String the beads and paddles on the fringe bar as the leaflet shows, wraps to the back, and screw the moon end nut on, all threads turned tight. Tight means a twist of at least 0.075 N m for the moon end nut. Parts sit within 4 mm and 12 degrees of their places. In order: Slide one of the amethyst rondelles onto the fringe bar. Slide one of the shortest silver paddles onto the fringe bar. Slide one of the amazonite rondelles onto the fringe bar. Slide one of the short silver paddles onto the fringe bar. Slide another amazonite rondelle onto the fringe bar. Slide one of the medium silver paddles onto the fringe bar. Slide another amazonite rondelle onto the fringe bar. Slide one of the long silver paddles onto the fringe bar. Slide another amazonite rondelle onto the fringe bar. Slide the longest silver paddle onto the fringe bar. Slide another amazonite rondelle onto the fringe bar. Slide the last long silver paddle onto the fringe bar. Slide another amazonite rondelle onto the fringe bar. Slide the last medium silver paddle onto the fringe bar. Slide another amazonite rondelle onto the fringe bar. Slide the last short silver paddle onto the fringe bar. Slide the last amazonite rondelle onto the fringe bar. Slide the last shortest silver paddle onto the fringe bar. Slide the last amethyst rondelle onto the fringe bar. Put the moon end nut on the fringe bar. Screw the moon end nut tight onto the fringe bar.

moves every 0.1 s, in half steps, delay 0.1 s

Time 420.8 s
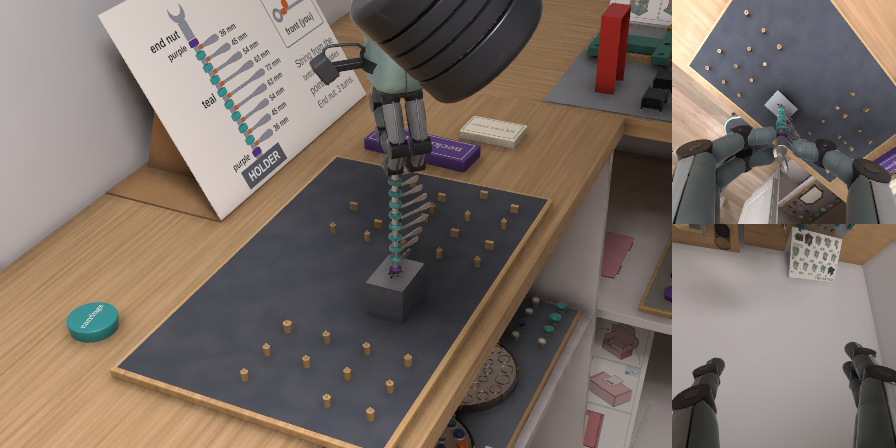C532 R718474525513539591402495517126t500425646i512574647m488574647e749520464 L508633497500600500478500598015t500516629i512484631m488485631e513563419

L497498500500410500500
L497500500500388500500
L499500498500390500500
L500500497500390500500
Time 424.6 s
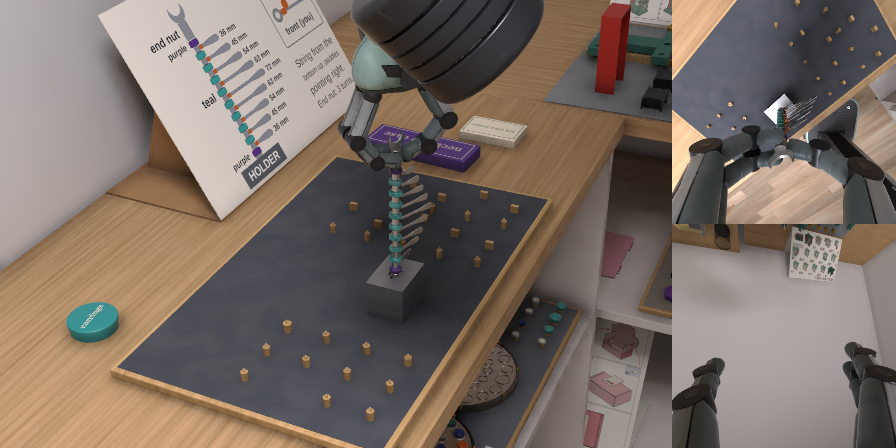C532 R718474525513539591402495517126t500425646i512574647m488574647e749520464 L509633497500600500595500530002t500511629i512492630m488492630e513562419

L500500497500610500500
L499500498500610500500m500502499
L499498498500614500500
L499498498500614500500
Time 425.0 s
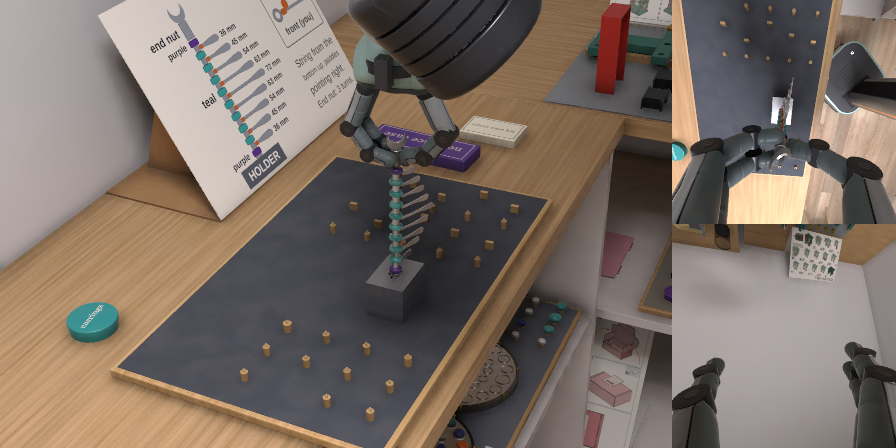C532 R718474525513539591402495517126t500425646i512574647m488574647e749520464 L509633496500600500585500448000t500510629i512493631m488494630e513561418

L497500500500612500500
L497500500500612500500
L497498500500610500500
L497498500500614500500
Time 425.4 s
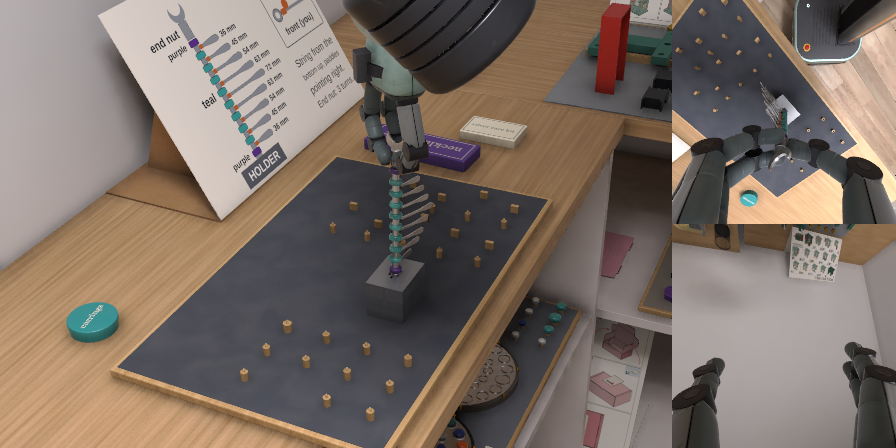C532 R718474525513539591402495517126t500425646i512574647m488574647e749520464 L508633496500600500521500402000t500510629i512493631m488494630e512560418

L498500501500614500500
L498500501498610501500
L497498502498612501500
L498498504500612500500
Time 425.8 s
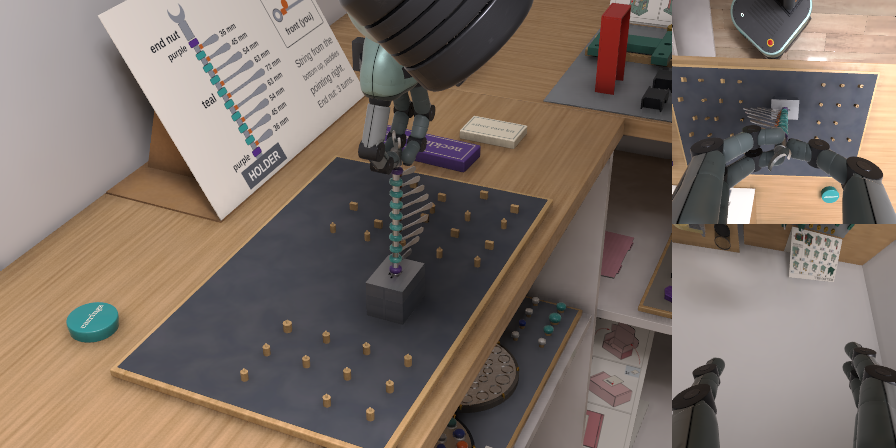C532 R718474525513539591402495517126t500425646i512574647m488574647e749520464 L508633496500600500443500418000t500510629i512493631m488494630e512560418

L498500504500612500500
L500500503500612500500
L500498503500612500500
L500498503500612500500
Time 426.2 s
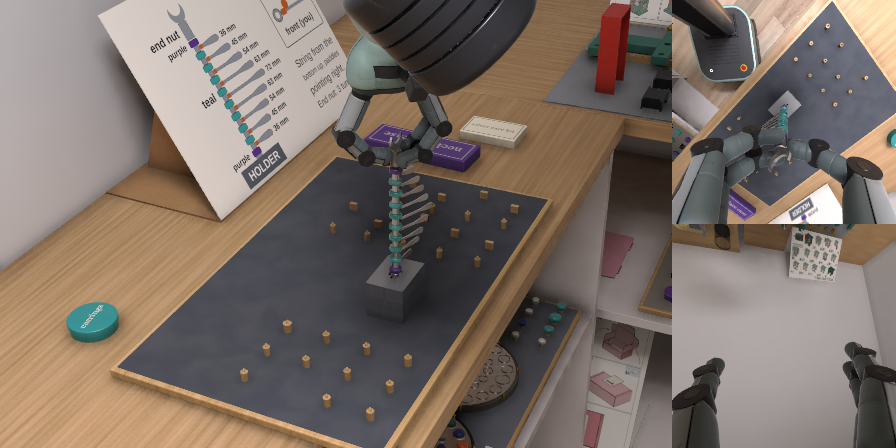C532 R718474525513539591402495517126t500425646i512574647m488574647e749520464 L508633497500600500401500484000t500510629i512493631m488494630e512561419

L501500504500612500500
L502500503500614500500
L504498502500614500500
L504498502500612500500
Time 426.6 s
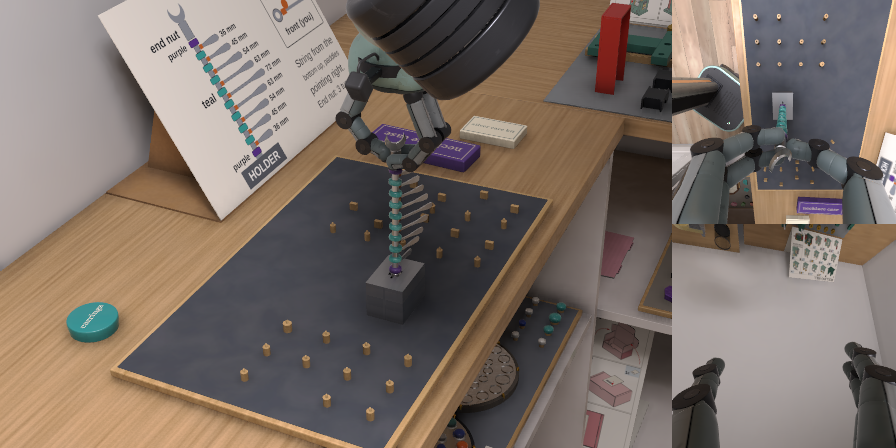C532 R718474525513539591402495517126t500425646i512574647m488574647e749520464 L508633497500600500420500560000t500510629i512493631m488494630e513562419

L502500503500606500500t500497499
L501500502500568500500t500499499i500500499m500499499
Lt500503500i500496500m500495500
Lt500506501i500493500m500492500
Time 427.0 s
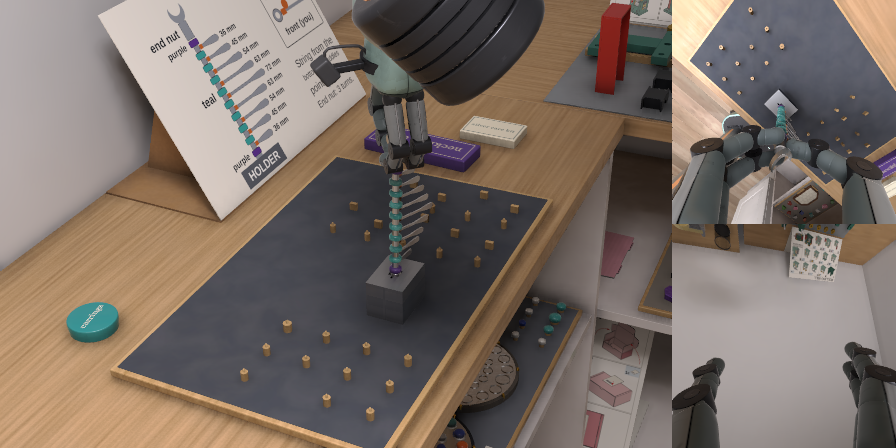C532 R718474525513539591402495517126t500425646i512574647m488574647e749520464 L508633497500600500477500597000t500510629i512492631m488493630e514563419

Lt500506501i500493500m500492500
Li500494500m500494500
Li500498500m500497500
Lm500499500
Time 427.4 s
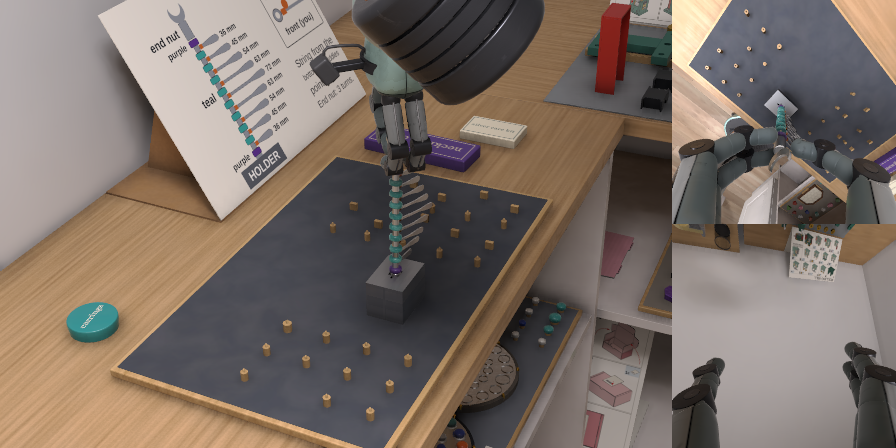C532 R718474525513539591402495517126t500425646i512574647m488574647e749520464 L508633497500600500478500598013t500516630i512485630m488485630e514563419

hold
Lm500501500
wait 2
L498498501500456500500
L497498500500412500500
L497498500500392500500
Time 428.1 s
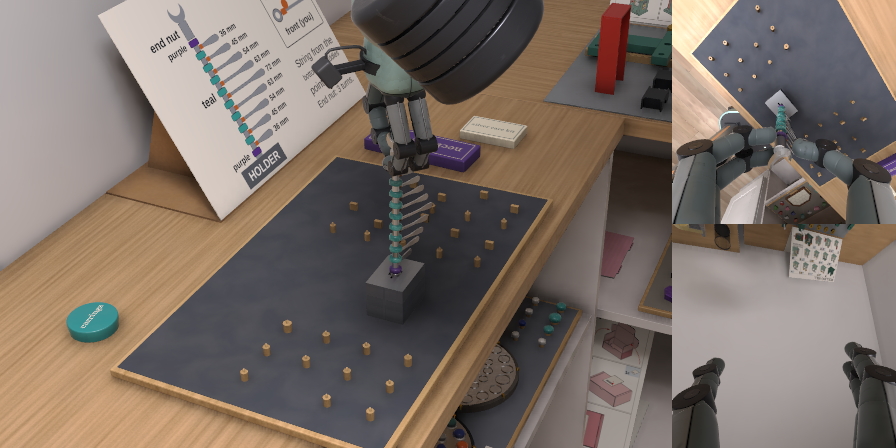C532 R718474525513539591402495517126t500425646i512574647m488574647e749520464 L508633497500600500459500591015t500517630i512485630m488485630e513563419

L499500498500390500500
L499500498500388500500
L500500497500390500500
L500500497500388500500
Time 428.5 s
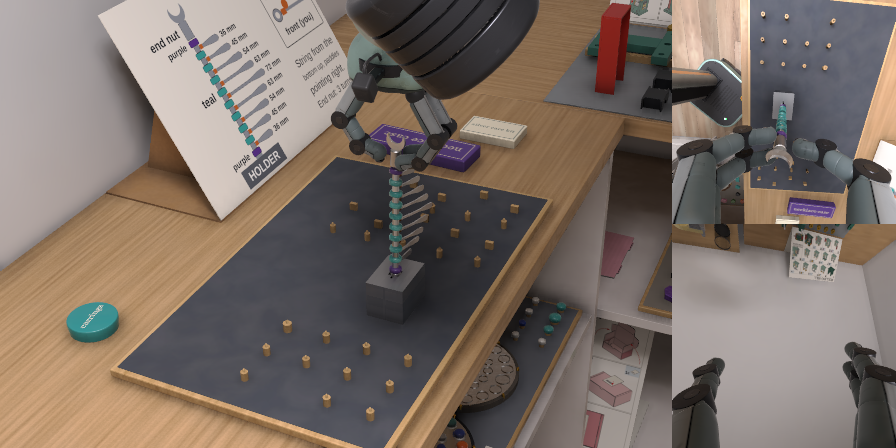C532 R718474525513539591402495517126t500425646i512574647m488574647e749520464 L507633497500600500406500535015t500517630i512485630m488485630e513562419

L500498497500388500500
L500498497500390500500
L502500496500390500500
L503500498500390500500
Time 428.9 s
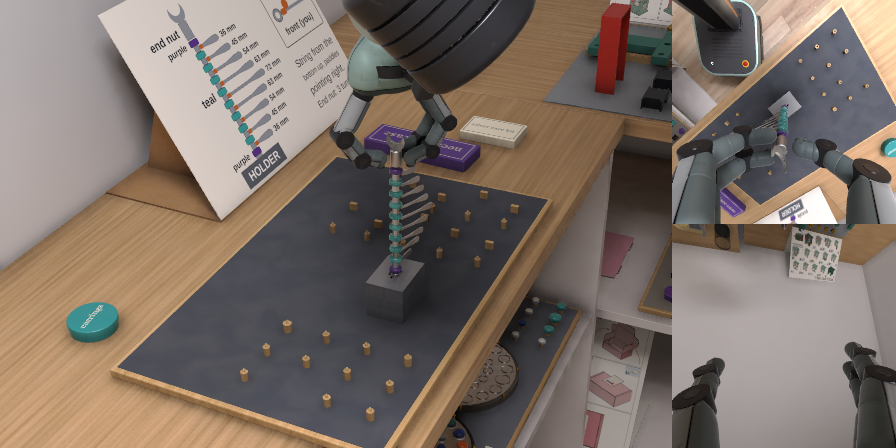C532 R718474525513539591402495517126t500425646i512574647m488574647e749520464 L508633496500600500406500465015t500517630i512485630m488485630e512560418

L502498499500390500500
L503498500500390500500
L503498500500388500500
L503500500500390500500
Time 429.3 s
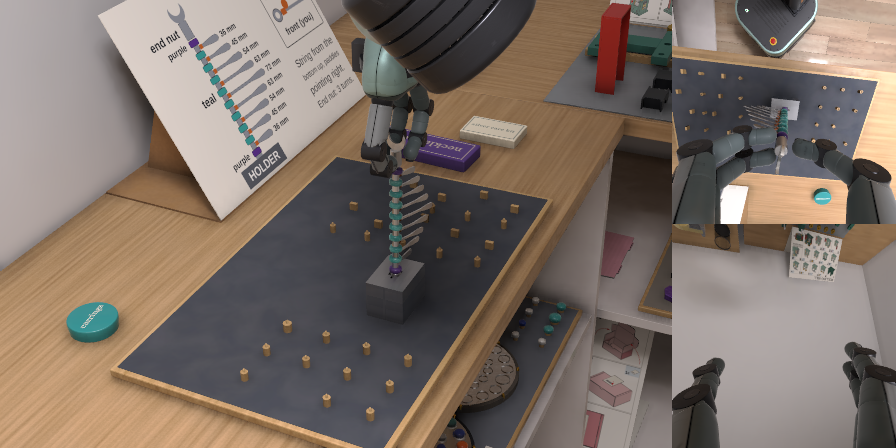C532 R718474525513539591402495517126t500425646i512574647m488574647e749520464 L508633496500600500468500405015t500517630i512485630m488485630e512560418

L503500500500390500500
L503500500500388500500
L503498500500388500500
L502498503500388500500
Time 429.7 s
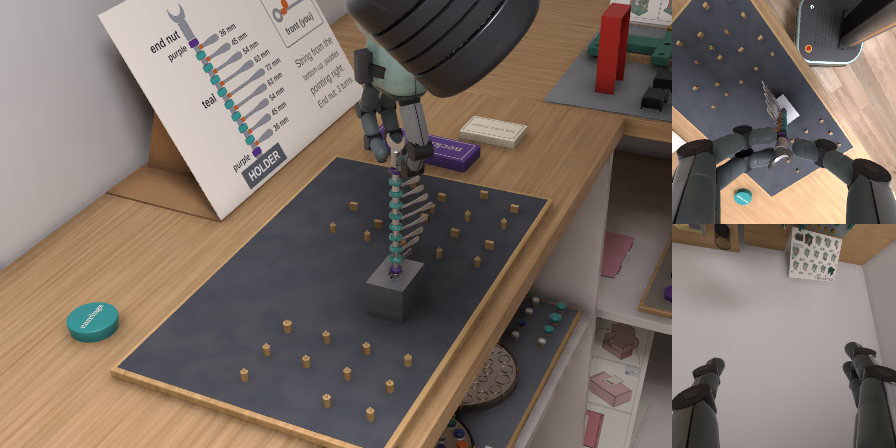C532 R718474525513539591402495517126t500425646i512574647m488574647e749520464 L509633496500600500545500411015t500517630i512485630m488485630e513561418

L502498503500388500500
L502500503500390500500
L502500503500392500500
L500500503500388500500
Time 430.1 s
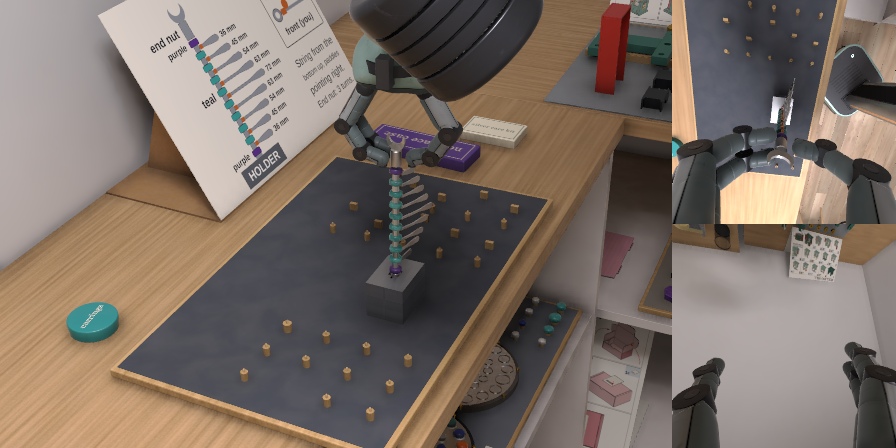C532 R718474525513539591402495517126t500425646i512574647m488574647e749520464 L509633496500600500592500460015t500517630i512485630m488485630e513562418

L500500503500398500500
L500498503500432500500
hold
L500498500
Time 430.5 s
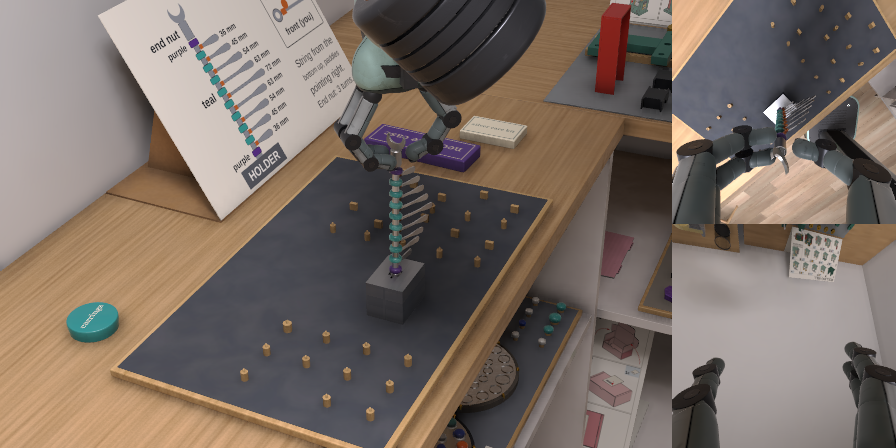C532 R718474525513539591402495517126t500425646i512574647m488574647e749520464 L509633497500600500596500527015t500517630i512485630m488485630e514563419

Lt500496500i500504501m500504501
Lt500495500i500505501
L500500500t500495500i500505500m500505500
Lt500496500i500506500m500505500
Lt500496500i500506500m500505500
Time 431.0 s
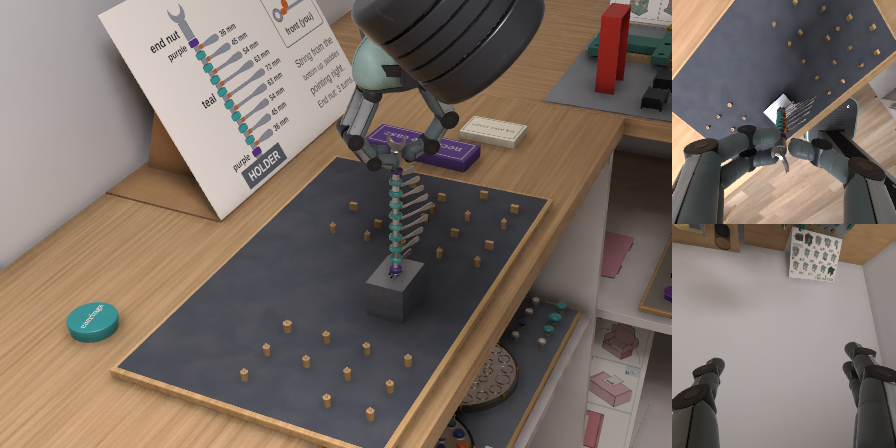C532 R718474525513539591402495517126t500425646i512574647m488574647e749520464 L509633497500600500596500529006t500512630i512489631m488489631e514563419

Lt500501500i500506500m500500499
Lt500500499i500501499m500501499
Lt500498498i500500498m500502498
L500500500500506500500t500498498i500499498m500502499
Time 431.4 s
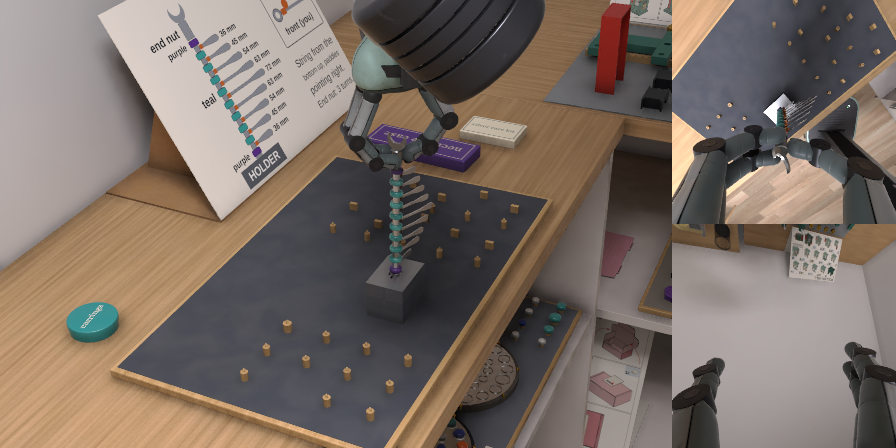C532 R718474525513539591402495517126t500425646i512574647m488574647e749520464 L509633497500600500596500528003t500511630i512493631m488491631e514563419

L500498500500542500500t500497499i500501499m500503499
L502498499500584500500
L500498497500608500500
L500498497500610500500t500498499i500502499
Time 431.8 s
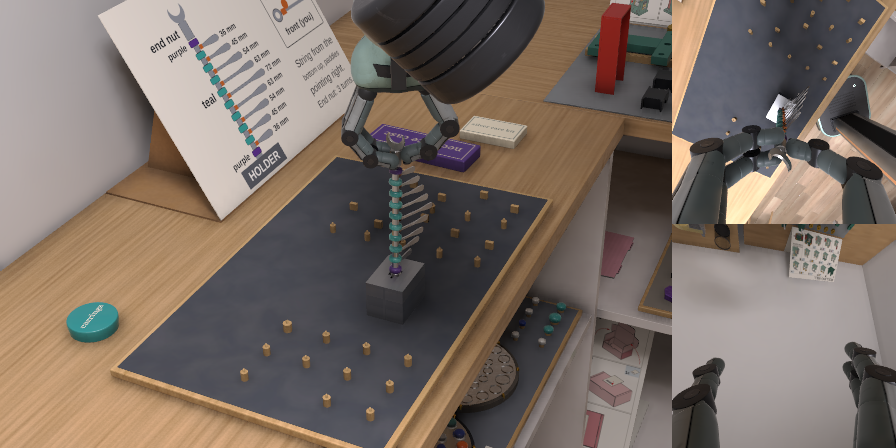C532 R718474525513539591402495517126t500425646i512574647m488574647e749520464 L509633497500600500599500489001t500510629i512492631m488492630e514562419

L499500498500612500500i500503499m500502499
L499500498500610500500t500497499m500503499
L499498498500608500500
L497498500500610500500
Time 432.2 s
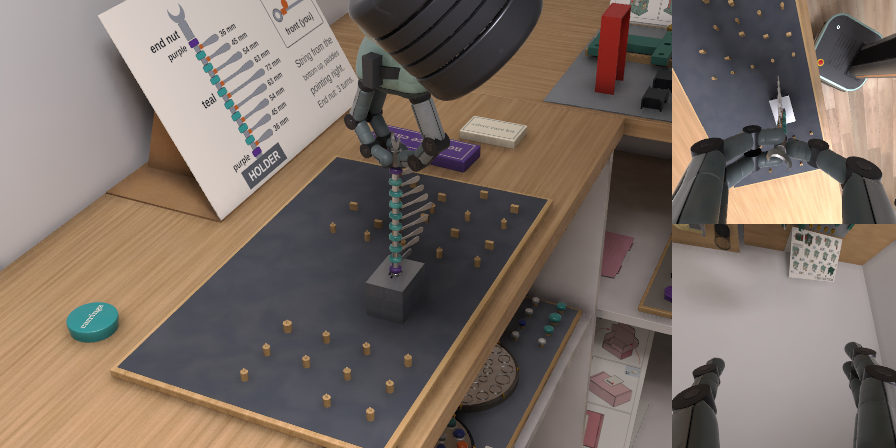C532 R718474525513539591402495517126t500425646i512574647m488574647e749520464 L509633496500600500561500421000t500510629i512493631m488493630e513562418

L497500500500610500500
L497500500500612500500t500497498i500503498
L497500500500612500500
L497500502500610500500
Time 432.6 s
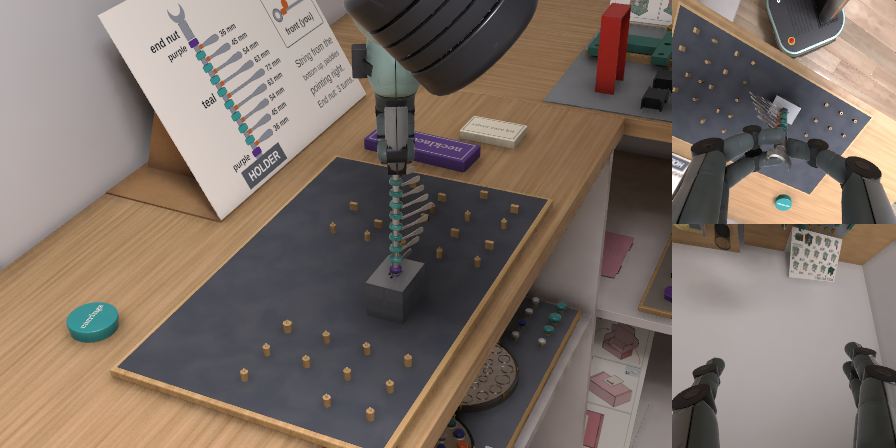C532 R718474525513539591402495517126t500425646i512574647m488574647e749520464 L508633496500600500487500401000t500509629i512493631m488493630e512561418

L497498502500612500500
L497498502500610500500
L500500503500610500500
L501498504500610500500
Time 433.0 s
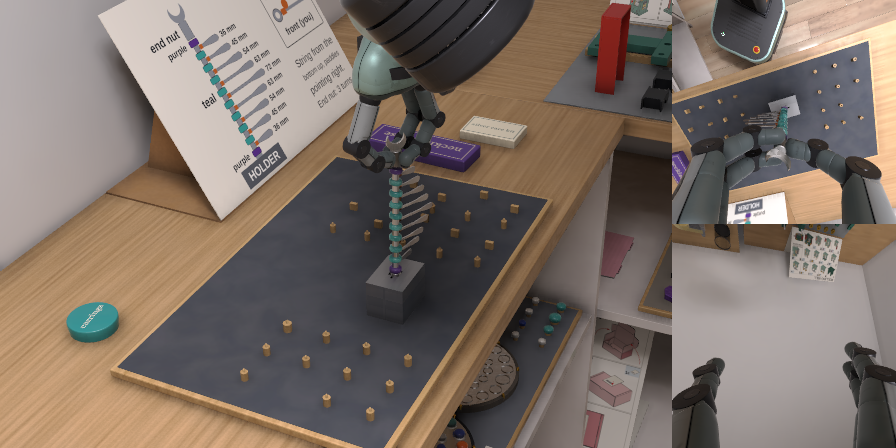C532 R718474525513539591402495517126t500425646i512574647m488574647e749520464 L508633496500600500426500432000t500509629i512493630m488493631e512560418

L500498503500610500500
L500498503500610500500
L501498504500610500500
L501500504500612500500
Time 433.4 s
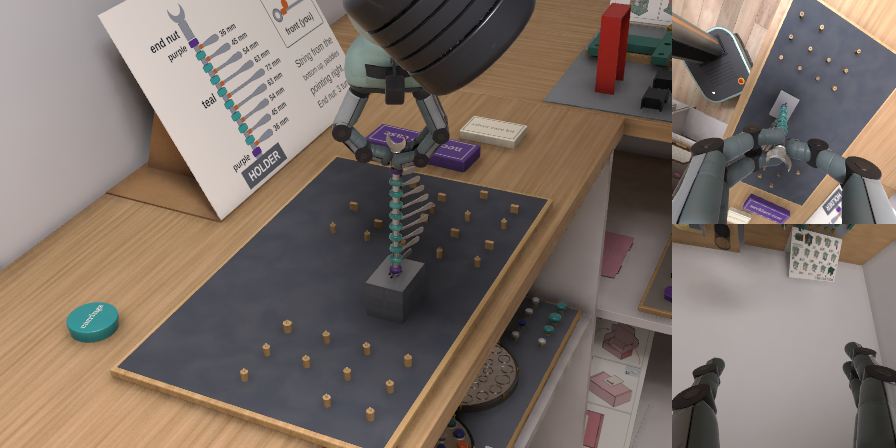C532 R718474525513539591402495517126t500425646i512574647m488574647e749520464 L508633497500600500401500515000t500509629i512493630m488493631e512561419

L502500503498610501500
L504498502498612501500
L504498502500610500500
L501498502500602500500i500503499
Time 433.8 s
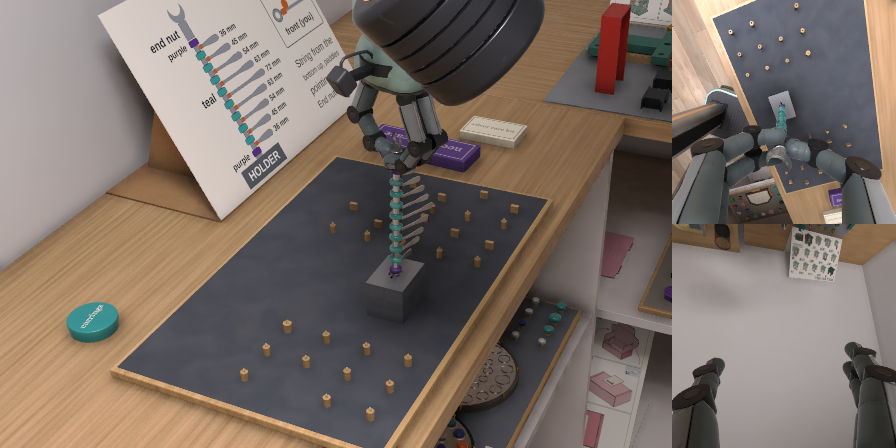C532 R718474525513539591402495517126t500425646i512574647m488574647e749520464 L508633497500600500442500581000t500509629i512493630m488493631e514563419

L501498502500568500500t500500499i500500499m500500499
Lt500504500i500496500m500495500
Lt500506501i500493500m500492500
L500500500500500500500t500506500i500493500m500492500
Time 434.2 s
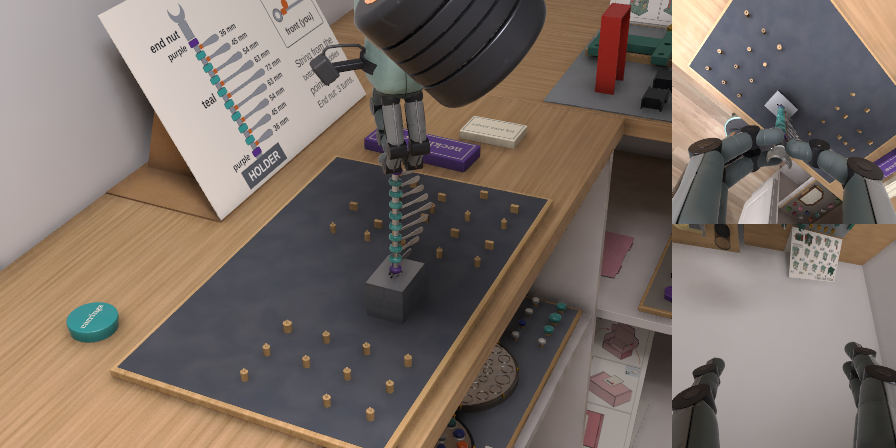C532 R718474525513539591402495517126t500425646i512574647m488574647e749520464 L508633498500600500478500598004t500511629i512491630m488491631e514563419

Lt500504500i500494500m500494500
hold
Li500499500m500499500
Lm500501500
Li500501500m500501500
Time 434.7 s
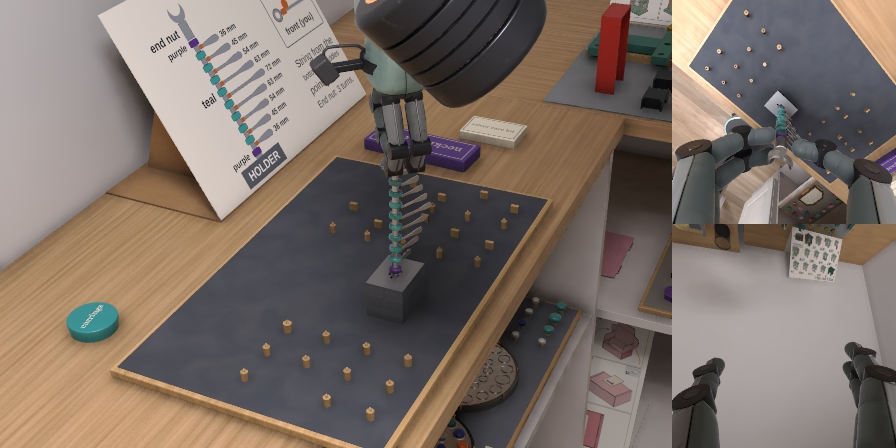C532 R718474525513539591402495517126t500425646i512574647m488574647e749520464 L508633497500600500478500598015t500517629i512484630m488485631e514563419

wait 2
L500498500500454500500
L499498498500410500500
L497498500500388500500
L497500500500386500500
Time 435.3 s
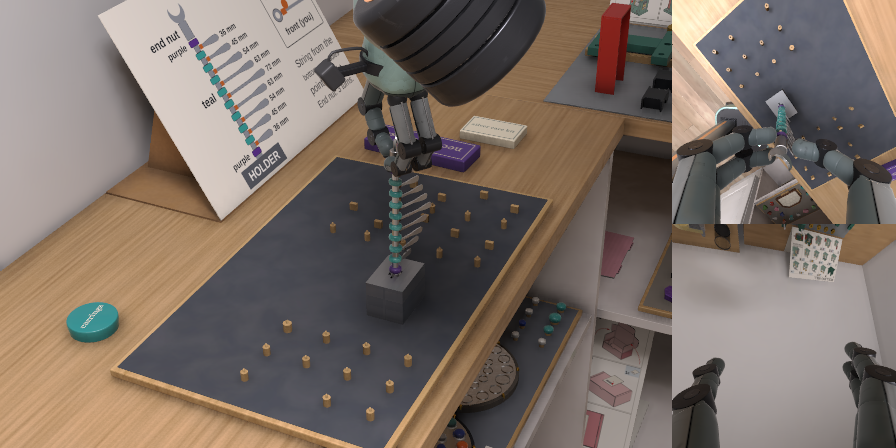C532 R718474525513539591402495517126t500425646i512574647m488574647e749520464 L508633497500600500459500591015t500517629i512485630m488485631e514563419

L499500498500384500500
L499500496500384500500
L499498496501384502500
L500498497500386500500
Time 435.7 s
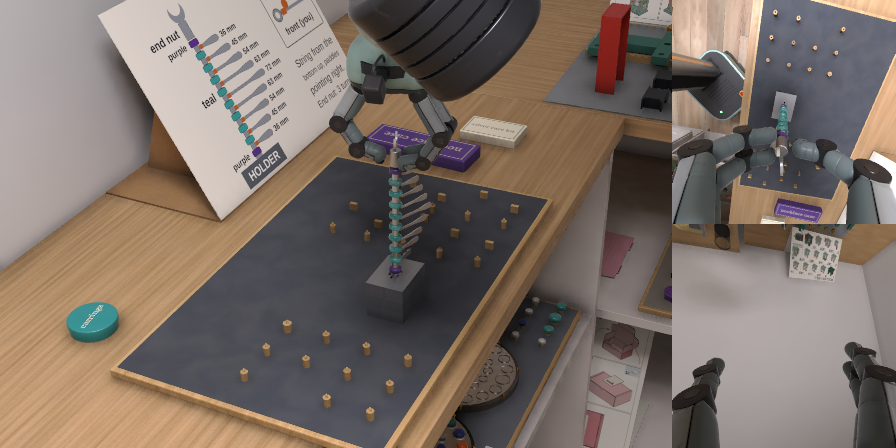C532 R718474525513539591402495517126t500425646i512574647m488574647e749520464 L508633497500600500403500523015t500517629i512485630m488485631e513562419

L500498497500388500500
L502500499500384500500
L503500498500388500500
L503498498500386500500
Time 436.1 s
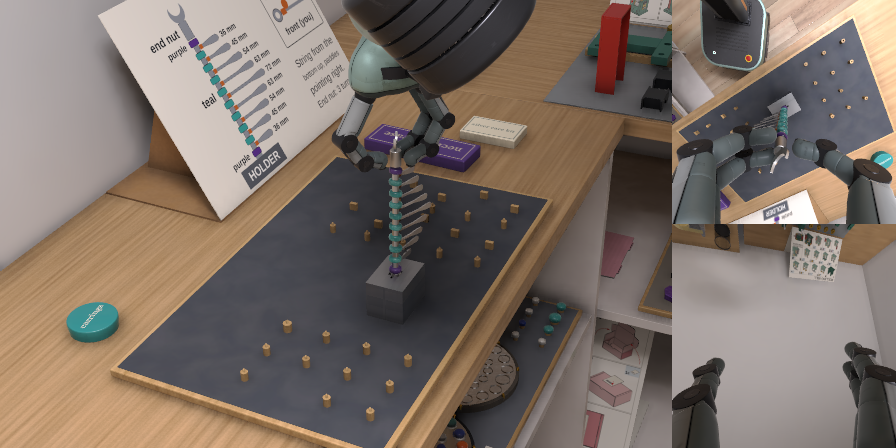C532 R718474525513539591402495517126t500425646i512574647m488574647e749520464 L508633496500600500417500444015t500517629i512485630m488485631e512561418

L502498499500386500500
L503500500500386500500
L504500502500386500500
L504498502500388500500
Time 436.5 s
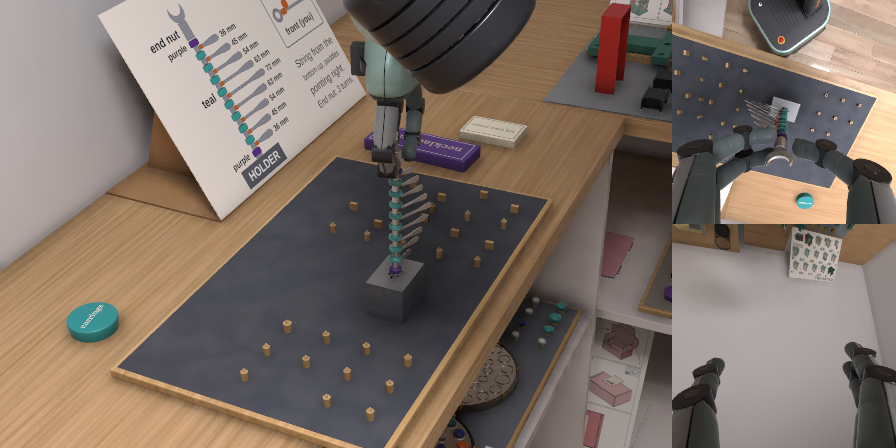C532 R718474525513539591402495517126t500425646i512574647m488574647e749520464 L508633496500600500485500401015t500517629i512485630m488485631e512560418

L504498502500386500500
L503500500500388500500
L502500503500386500500
L502500503500386500500
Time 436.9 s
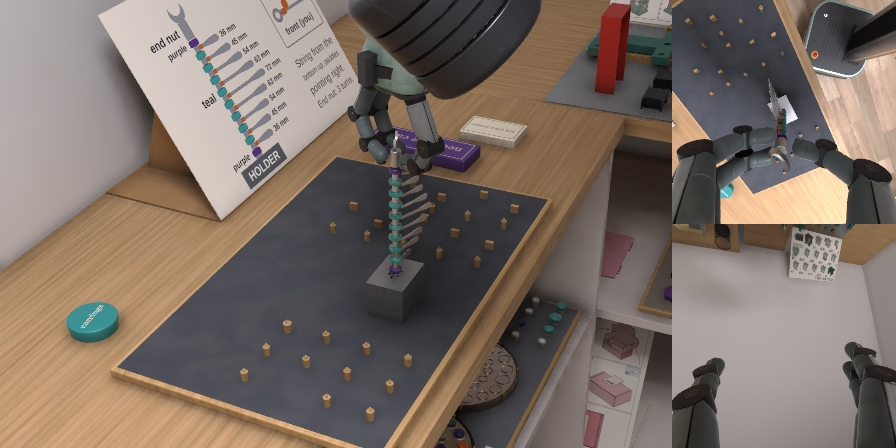C532 R718474525513539591402495517126t500425646i512574647m488574647e749520464 L509633496500600500553500415015t500517629i512485630m488485631e513561418

L501498504500388500500
L500498503500388500500
L500500503500384500500
L500500503501394502500
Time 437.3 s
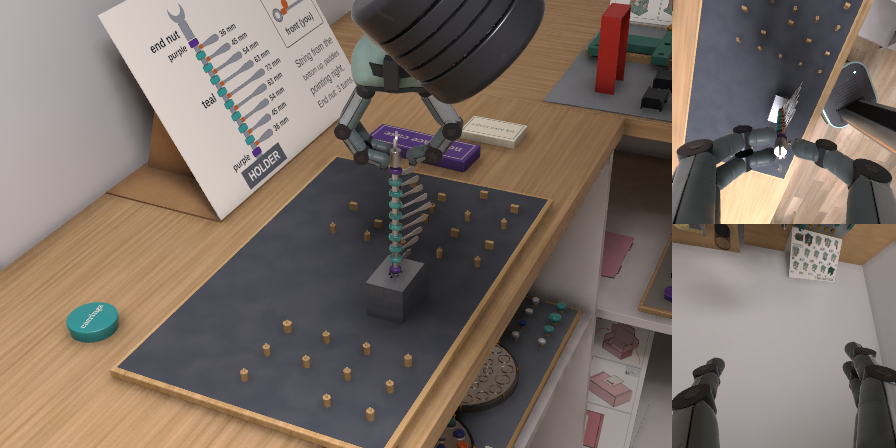C532 R718474525513539591402495517126t500425646i512574647m488574647e749520464 L509633497500600500598500481015t500517629i512485630m488485631e513562419

L500500503500432500500
L501498502500474500500
hold
Lt500496500i500504500m500504500
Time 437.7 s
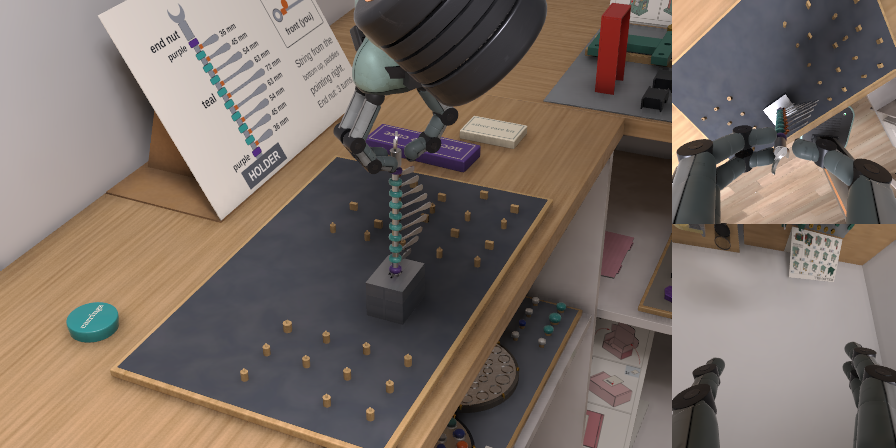C532 R718474525513539591402495517126t500425646i512574647m488574647e749520464 L509633497500600500591500541015t500517629i512485630m488485631e514563419

Lt500495500i500505500m500505500
Li500505500m500505500
Lt500496500i500505500m500505500
L500500500i500505500m500505500
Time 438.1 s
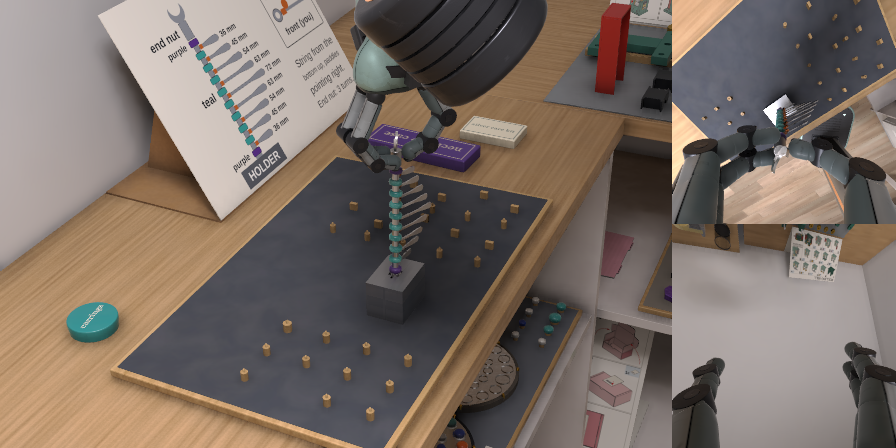C532 R718474525513539591402495517126t500425646i512574647m488574647e749520464 L509633497500600500591500541008t500513629i512488630m488488631e514563419

Lt500497500i500505500m500500499
Lt500501500i500500499m500501500
Lt500499499i500501499m500502499
L500500500500508500500m500503499
L502500499500546500500t500498499
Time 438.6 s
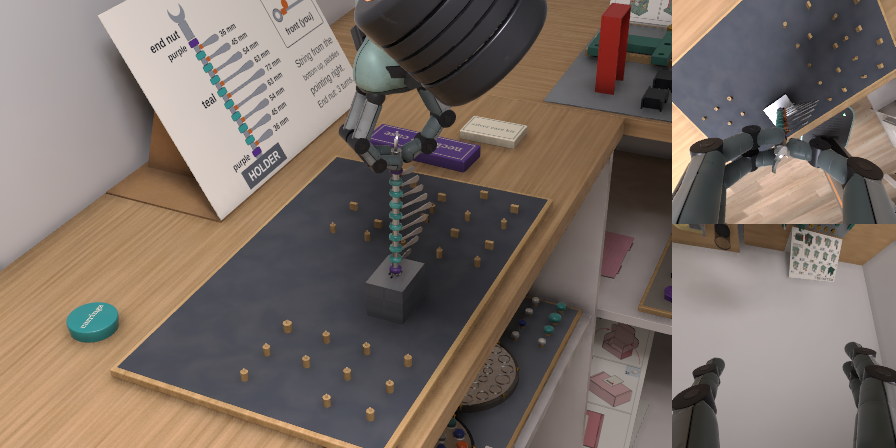C532 R718474525513539591402495517126t500425646i512574647m488574647e749520464 L509633497500600500591500541003t500511629i512492630m488491631e514563419

L500498497500586500500m500503499
L500498497500606500500i500502499
L500498497500614500500t500498499
L499500498500614500500t500497499i500503499m500502499
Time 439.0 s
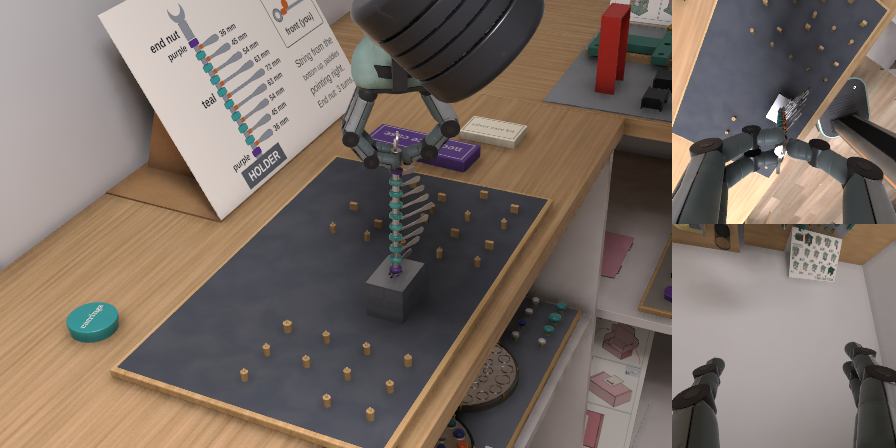C532 R718474525513539591402495517126t500425646i512574647m488574647e749520464 L509633497500600500600500501001t500511629i512492631m488493630e513562418

L499500498500614500500
L499498498500612500500m500502499
L499498498500614500500
L497500500500616500500
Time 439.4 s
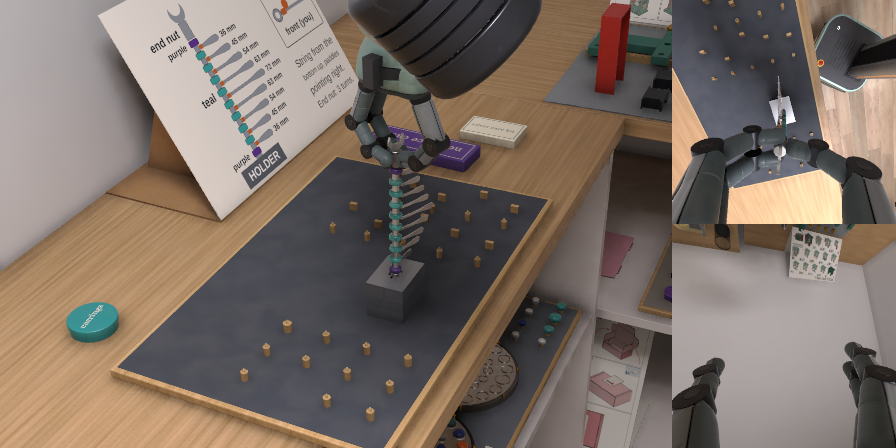C532 R718474525513539591402495517126t500425646i512574647m488574647e749520464 L509633496500600500562500421000t500510629i512493630m488493630e513561418

L496500501500612500500m500503499
L496498501500612500500
L498498501500614500500
L498500501500614500500
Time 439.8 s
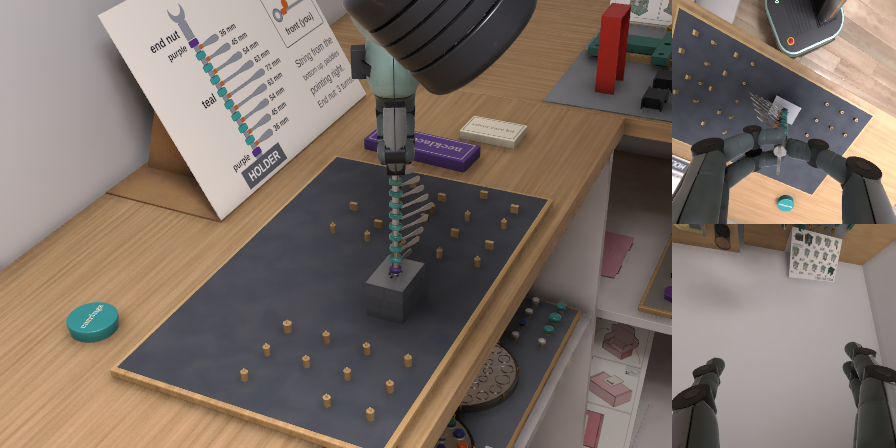C532 R718474525513539591402495517126t500425646i512574647m488574647e749520464 L508633496500600500484500401000t500510629i512493631m488494631e512560418

L497500502500614500500
L498498504500614500500
L500498503500614500500
L500500503500614500500
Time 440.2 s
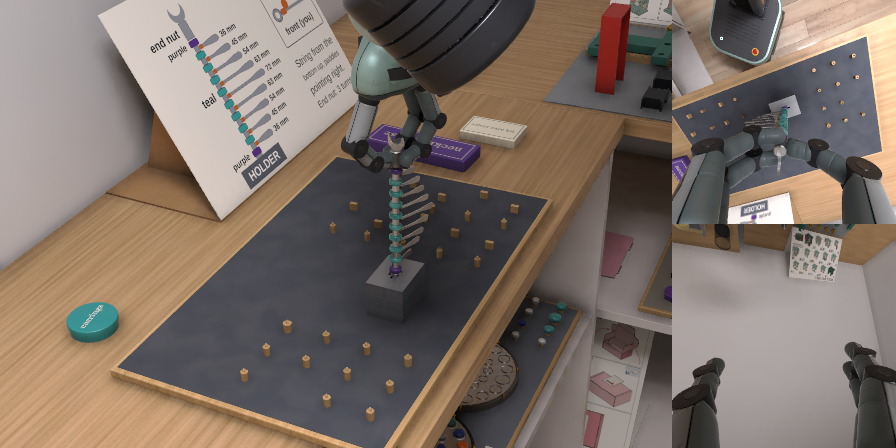C532 R718474525513539591402495517126t500425646i512574647m488574647e749520464 L508633496500600500417500444000t500510629i512493631m488494631e512561418

L500500503500612500500
L500498503500614500500
L501500504500614500500
L502500503500614500500
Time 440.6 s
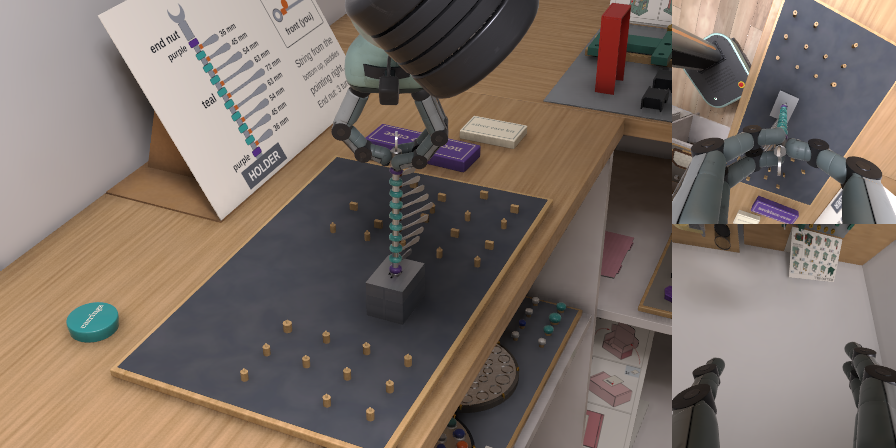C532 R718474525513539591402495517126t500425646i512574647m488574647e749520464 L508633497500600500403500522000t500510629i512493631m488494631e513561419

L502498503500614500500
L502498503501614502500
L502500503501608502500t500497499i500503499
L503500500500568500500t500499499i500500499m500499499
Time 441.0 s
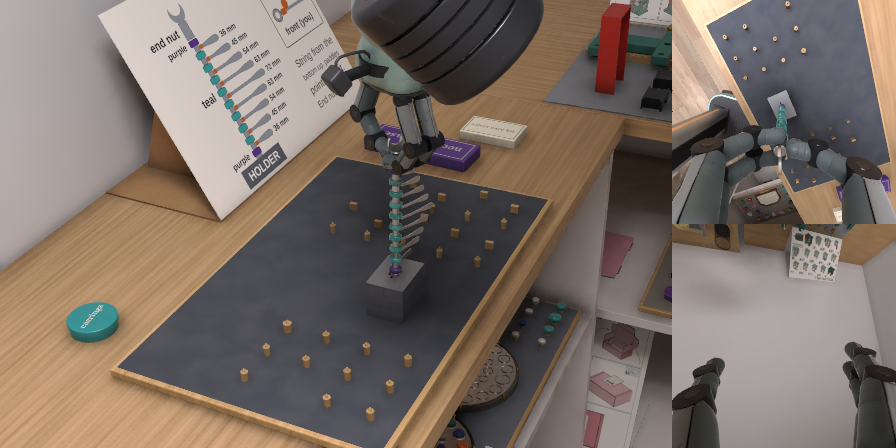C532 R718474525513539591402495517126t500425646i512574647m488574647e749520464 L508633497500600500441500581000t500510629i512493630m488494631e514563419

L502498499500528500500t500503500i500496500m500494500
L500498500t500506500i500492500m500492500
Lt500506501i500493500m500492500
Lt500504500i500494500m500493500
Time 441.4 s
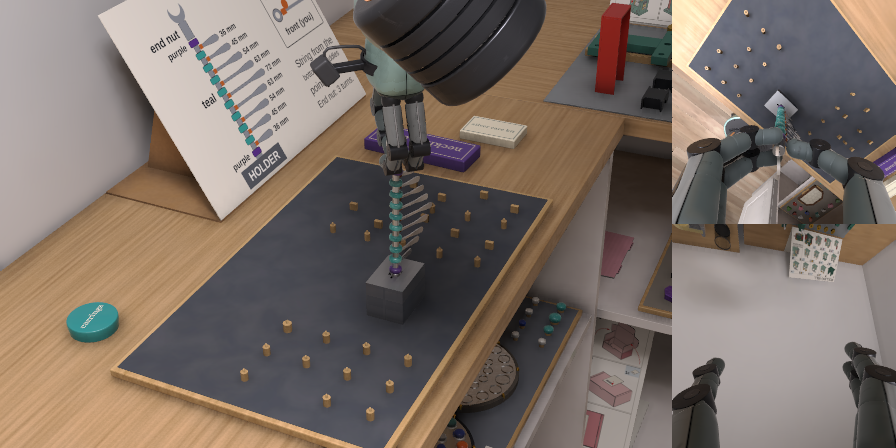C532 R718474525513539591402495517126t500425646i512574647m488574647e749520464 L508633497500600500478500598006t500512629i512489631m488490630e514563419

Li500496500m500495500
Li500498500m500498500
Li500501500m500501500
hold
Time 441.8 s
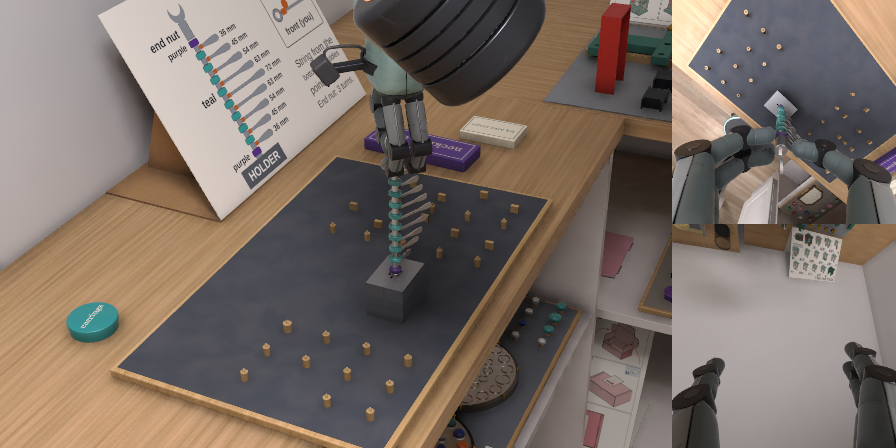C532 R718474525513539591402495517126t500425646i512574647m488574647e749520464 L508633497500600500478500598015t500516629i512484630m488484630e514563419

hold
L498500501500456500500
L497500500500410500500
L499500498500388500500
L498498497500388500500
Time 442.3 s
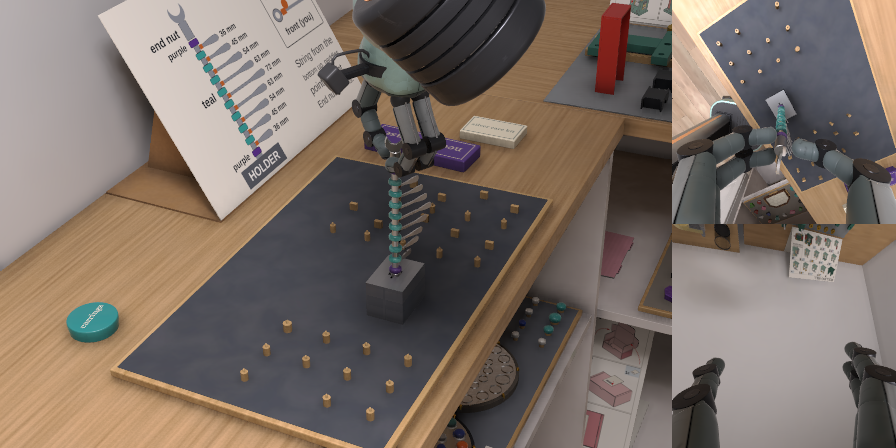C532 R718474525513539591402495517126t500425646i512574647m488574647e749520464 L508633497500600500441500581014t500516629i512485630m488485630e514563419

L498498497500386500500
L499500498500388500500
L500500497500386500500
L500500497500388500500
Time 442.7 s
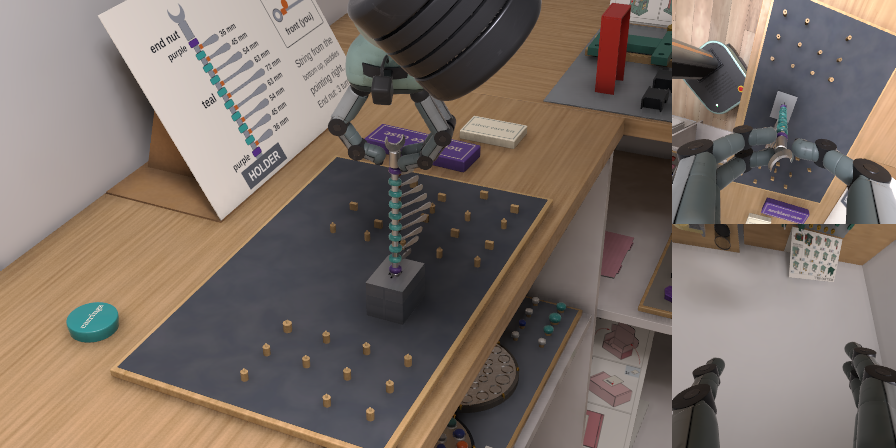C532 R718474525513539591402495517126t500425646i512574647m488574647e749520464 L508634497500600500401500512014t500516629i512485630m488485630e513562419

L500498497500386500500
L503500498500386500500
L503498498500386500500
L503498498500386500500
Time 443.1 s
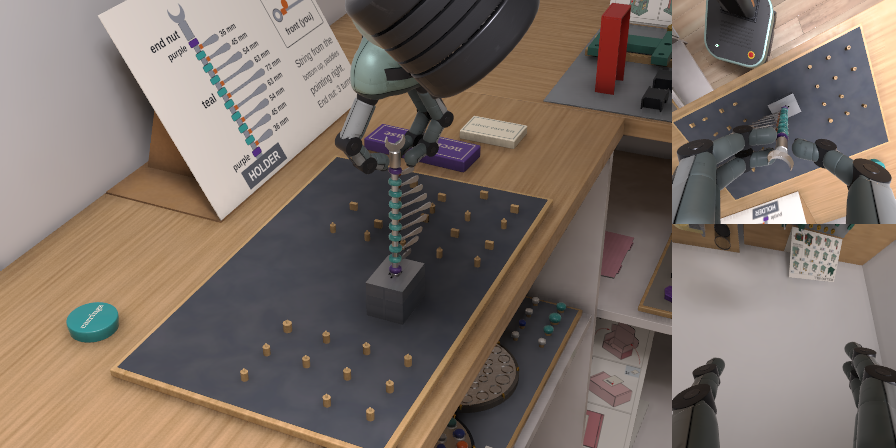C532 R718474525513539591402495517126t500425646i512574647m488574647e749520464 L508633496500600500417500445014t500516629i512485630m488485630e513561418

L502498499500386500500
L503500500500386500500
L503500500500386500500
L504500502500386500500
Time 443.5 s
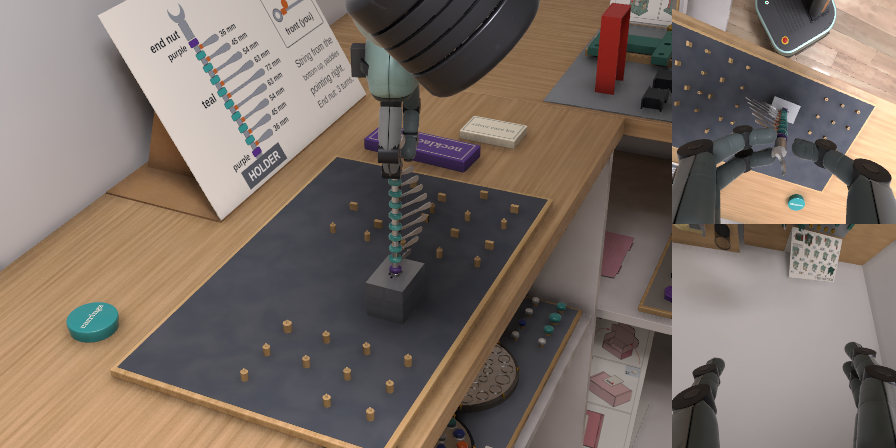C532 R718474525513539591402495517126t500425646i512574647m488574647e749520464 L508634496500600500494500400014t500516629i512485630m488485630e512561418

L504498502500388500500
L502498503501388502500
L502498503501384502500
L502500503500386500500
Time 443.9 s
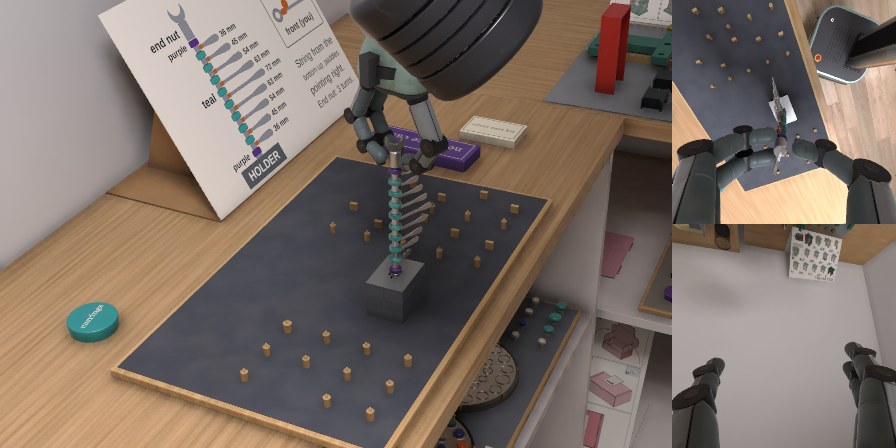C532 R718474525513539591402495517126t500425646i512574647m488574647e749520464 L509633496499600500569500427014t500516629i512485630m488485630e513562418

L501500502500388500500
L500500503500388500500
L500500503500386500500
L500498503500386500500
